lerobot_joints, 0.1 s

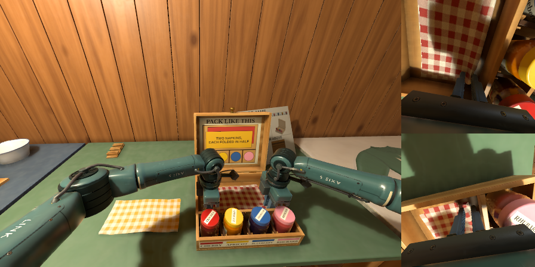R joints 72 53 -83 100 -102 85 -44, 461 -265 33, 0 0 -100, -100 -1 0, 15. L joints 76 4 -88 75 -104 88 -18, 464 -47 34, -1 1 -100, -100 0 1, 15. Torso joints 360. Base. Camera 121 -4 517, 88 -3 -46, -4 -100 0
{"right_j1.pos": 71.7, "right_j2.pos": 53.5, "right_j3.pos": -82.8, "right_j4.pos": 99.8, "right_j5.pos": -101.8, "right_j6.pos": 84.6, "right_j7.pos": -44.3, "right_grip.pos": 13, "left_j1.pos": 75.8, "left_j2.pos": 3.7, "left_j3.pos": -87.9, "left_j4.pos": 75.1, "left_j5.pos": -103.7, "left_j6.pos": 88.0, "left_j7.pos": -18.5, "left_grip.pos": 14, "t1.pos": 360.3, "forward.pos": 0.0, "left.pos": 0.0, "turn_left.pos": 0.0}

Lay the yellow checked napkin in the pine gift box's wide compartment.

{"right_j1.pos": 75.1, "right_j2.pos": 54.3, "right_j3.pos": -80.7, "right_j4.pos": 101.3, "right_j5.pos": -98.9, "right_j6.pos": 89.0, "right_j7.pos": -44.1, "right_grip.pos": 13, "left_j1.pos": 79.2, "left_j2.pos": 4.1, "left_j3.pos": -85.6, "left_j4.pos": 76.8, "left_j5.pos": -101.0, "left_j6.pos": 91.4, "left_j7.pos": -17.7, "left_grip.pos": 14, "t1.pos": 360.5, "forward.pos": 0.0, "left.pos": 0.2, "turn_left.pos": 0.0}
